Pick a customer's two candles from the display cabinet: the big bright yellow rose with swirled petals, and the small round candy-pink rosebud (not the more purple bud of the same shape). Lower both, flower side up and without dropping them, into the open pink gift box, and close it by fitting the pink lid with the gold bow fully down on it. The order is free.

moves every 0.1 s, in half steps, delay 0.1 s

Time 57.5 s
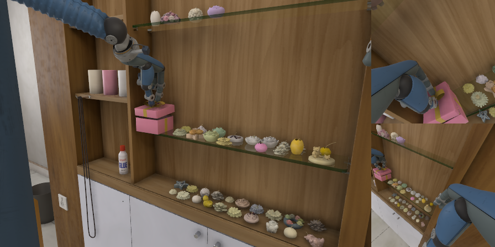C513 R584494351476597509534500594154t526483696i537667698m507668700r478668694e600414204 L466532499502597523455521413000t525435697i528397699m511428601r482431590e356433407

L502508500
L500510498
L497510495
L497510497
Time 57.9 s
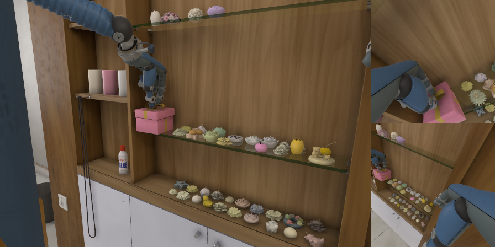C513 R584494351476597509534500594154t526483696i537667698m507668700r478668694e600414204 L467534499498599516457514411000t525435697i528397699m511428601r482431590e361432408

L497512497502500500500
L499514498
L499516498
L499514498
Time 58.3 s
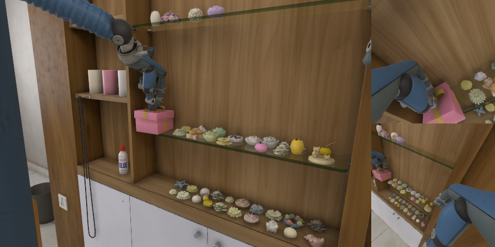C513 R584494350476597509534500594154t526483696i537667698m507668700r478668694e600414204 L467537499498599517456514411000t525433697i528396700m511428601r482431590e362433408

L497514497
L497518497
L497494497
L497494497t501498499
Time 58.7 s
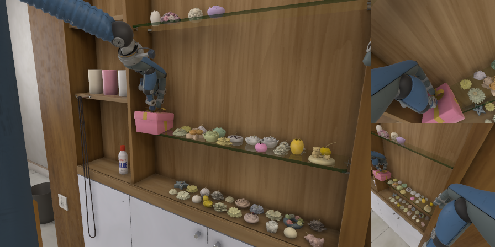C513 R584494350476597509534500594154t526483696i537667698m507668700r478668694e600414204 L467538499498599517457514411000t524431696i528394700m511428601r482431590e362434409

Li502510498
hold
hold
hold
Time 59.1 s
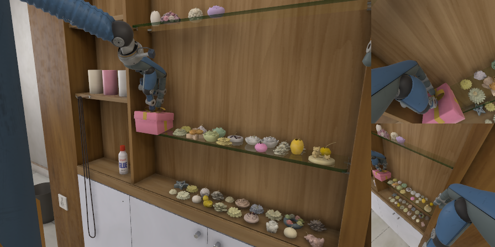C513 R584494351476597509534500594154t526483696i537667698m507668700r478668694e600414204 L467537499498599517457514411000t525434697i529396700m511428601r482431590e362433408

hold
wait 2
L497496495502500499500
L495494495505500497500
L496492493
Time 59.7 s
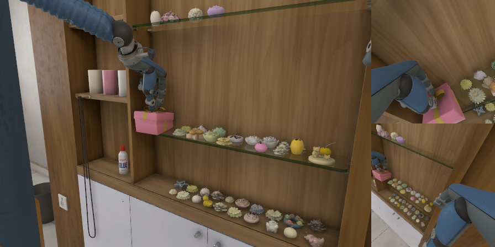C513 R584494351476597509534500594154t526483696i537667698m507668700r478668694e600414204 L467537499498598517457515411000t525434697i529397700m511428601r482431590e361433408

L496492493505500495500
L496490493505500495500t501494498i500506498
L496492493507500496500
L496492493
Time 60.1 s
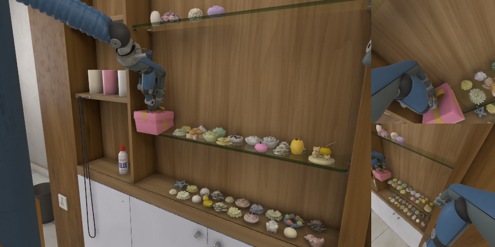C513 R584494351476597509534500594154t526483696i537667698m507668700r478668694e600414204 L466536499501598521457519412000t525435697i529397699m511428601r482431590e358434408

L496492493505500497500
hold
hold
L499496496
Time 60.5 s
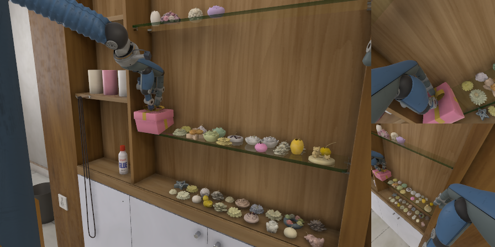C513 R584494351476597509534500594154t526483696i537667698m507668700r478668694e600414204 L466536498502597523458522412000t525434697i528397699m511428601r482431590e357434408

hold
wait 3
L501494496
hold
hold
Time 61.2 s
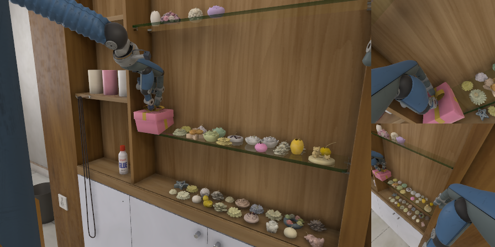C513 R584494351476597509534500594154t526483696i537667698m507668700r478668694e600414204 L466536498502597523457522412000t525434697i528397699m511428601r482431590e357434408

hold
hold
L500496502497500503500
L502498507493500504500
L506498510490500506500
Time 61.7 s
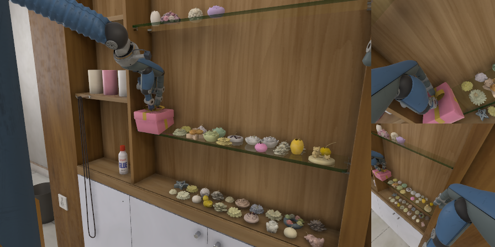C513 R584494351476597509534500594154t526483696i537667698m507668700r478668694e600414204 L466536498502597523457521412000t525434697i528397699m511428601r482431590e357434408

L505498512488500505500
L507498512488500505500
L505498512490500506500
L507498512490500506500
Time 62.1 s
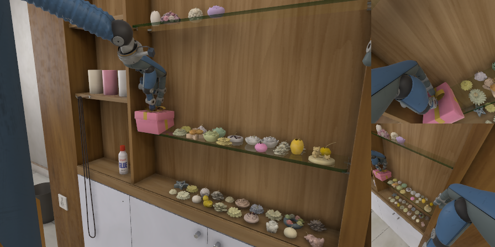C513 R584494351476597509534500594154t526483696i537667698m507668700r478668694e600414204 L467536501498599515457512411000t525434697i528397699m511428601r482431590e364432408

L507498512490500506500
L507498514490500506500
L507500512490500506500
L505500512490500506500
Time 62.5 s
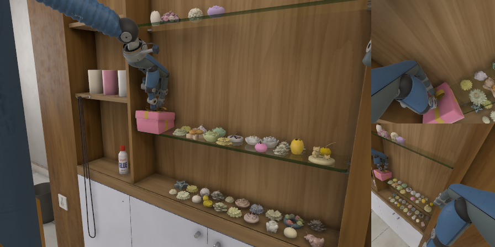C513 R584494351476597509534500594154t526483696i537667698m507668700r478668694e600414204 L468537503494600508456505410000t525434697i528397699m511428601r482431590e371433409

L506500510491500504500
L503498505495500503500
hold
L499496498
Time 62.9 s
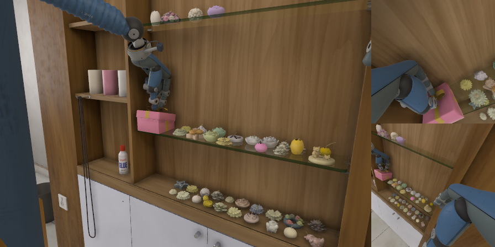C513 R584494351476597509534500594154t526483696i537667698m507668700r478668694e600414203 L469538504492600502456498410000t525434697i528397699m511428601r482431590e374434410

hold
hold
hold
L499500498502500499500
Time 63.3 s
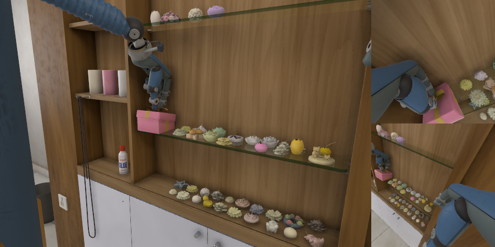C513 R584494351476597509534500594154t526483696i537667698m507668700r478668694e600414203 L469538504492600503456499410000t525434697i528397699m511428601r482431590e375434410

L497506497505500497500
L497512495505500497500
L496516493507500496500
hold
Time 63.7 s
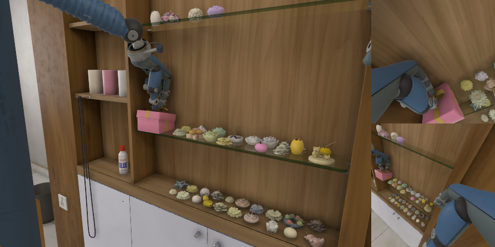C513 R584494350476597509534500594154t526483696i537667698m507668700r478668694e600414204 L469538504493600506456502410000t524434697i528396699m511428601r482431590e373434410

L495516495507500496500
L493514494
L493516494507500496500
L493514494507500496500
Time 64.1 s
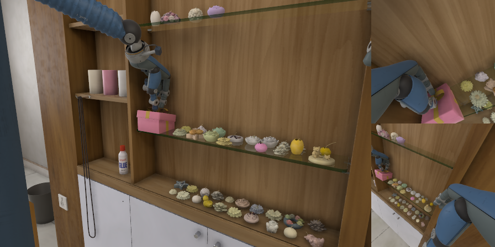C513 R584494350476597509534500594154t526483696i537667698m507668700r478668694e600414204 L469538504495599509456506410000t524433696i528396699m511428601r482431590e372434410

L491514494507500496500
hold
L493514494
hold
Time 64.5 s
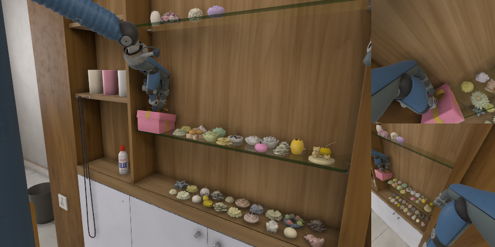C513 R584494350476597509534500594154t526483696i537667698m507668700r478668694e600414204 L469538504497599512456510411000t524432696i528395699m511428601r482431590e369433409

L495514497502500500500
Lt503497500i501509499
hold
hold
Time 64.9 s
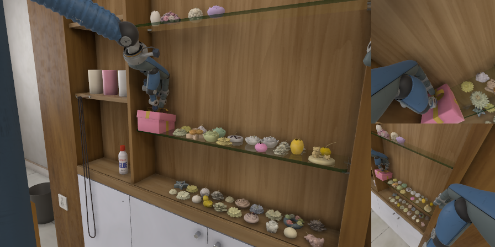C513 R584494350476597509534500594154t526483696i537667698m507668700r478668694e600414204 L469538504497599513456510411000t524432696i528395700m511428601r482431590e369433409

hold
L493520494
L493524494
L493526494
L493528494
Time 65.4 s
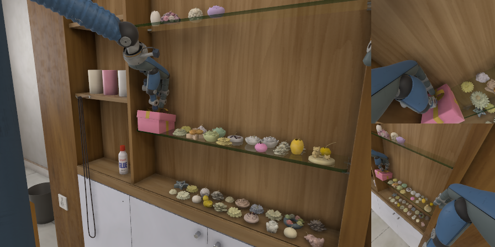C513 R584494350476597509534500594154t526483696i537667698m507668700r478668694e600414204 L469538504497599513456511411000t524432696i528395700m511428601r482431590e369433409

L493530494
hold
L491532494
hold
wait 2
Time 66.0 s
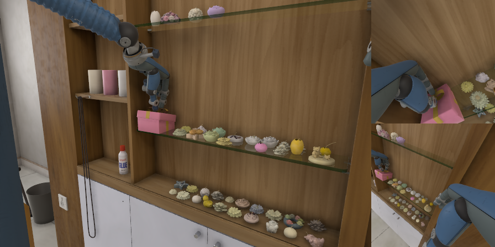C513 R585494350476597509534500594154t526483696i537667698m507668700r478668694e600414204 L469539504498599514456511411000t524431696i528394700m511428601r482431590e369433409

L491534496
L491538494
L489542493
L489546493
L487546493
L488546491
L488546491498500501500
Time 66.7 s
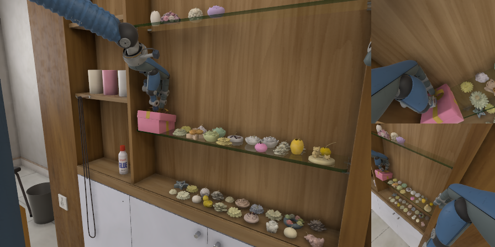C513 R585494350476597509534499594154t526483696i537667698m507668700r478668694e600414204 L470539503498599514456512411000t524429695i528393700m511428601r482431590e369434409

L488548491
L486548492
hold
L486548492
hold
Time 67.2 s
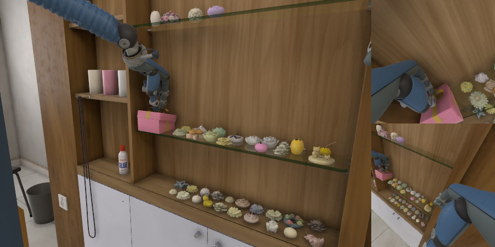C513 R585494350476597509534499594154t526483696i537667698m507668700r478668694e600414205 L470539503499599514456512411000t523428695i527392701m511428601r482431590e369434409

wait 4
L493518496500500502500
L489534495497500503500
hold
L487532493
